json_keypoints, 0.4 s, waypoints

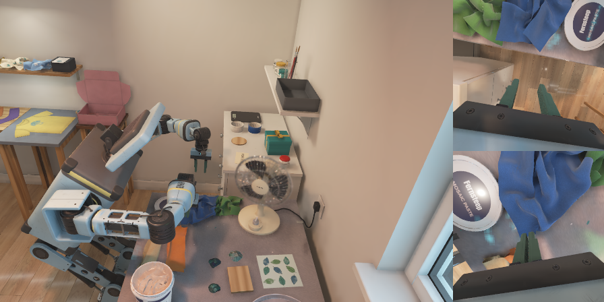R 462 21 54, 0 6 -100, 100 -5 0, 3. L 498 317 112, 0 -17 -99, -100 1 0, 40. Base. Camera 631 -1145 1129, 0 86 -52, 100 3 6
{"right": {"points": [462.3, 14.0, 173.4, 450.7, 21.5, 53.6, 474.1, 20.4, 53.5]}, "left": {"points": [498.8, 337.0, 230.5, 468.5, 317.0, 112.3, 528.0, 316.6, 112.1]}, "base": [0.0, 0.0, 0.000]}

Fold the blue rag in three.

{"right": {"points": [460.6, 22.2, 135.1, 429.9, 28.5, 15.3, 491.3, 28.4, 15.3]}, "left": {"points": [498.8, 337.0, 230.4, 468.5, 317.1, 112.2, 528.0, 316.6, 112.0]}, "base": [-0.1, 0.0, 0.000]}
